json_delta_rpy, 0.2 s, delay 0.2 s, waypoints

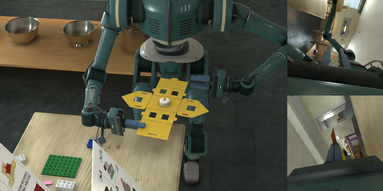R 542 -79 882, 20 98 1, -19 5 -98, 0. L 296 107 912, -6 -100 1, 0 1 100, 25. Camera 1718 74 1967, -78 -9 -62, -10 99 -3

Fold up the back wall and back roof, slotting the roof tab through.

{"right": {"position": {"x": 1.0, "y": -0.1, "z": 1.0}, "rotation": {"roll": 0.0, "pitch": -0.3, "yaw": 0.0}}, "left": {"position": {"x": -2.8, "y": -32.4, "z": -20.0}, "rotation": {"roll": 0.4, "pitch": 0.5, "yaw": -0.3}, "grip": 0.12}}
